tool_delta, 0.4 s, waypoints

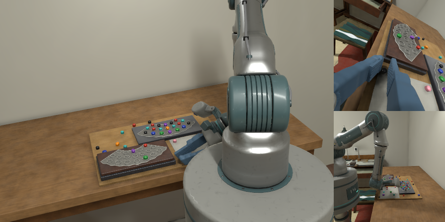R -11 726 1056, -86 49 -13, -24 -16 96, 15. Base. Camera 755, -4 47 88, 100 8 0

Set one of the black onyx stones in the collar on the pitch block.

R503501498500500500492 B500500500
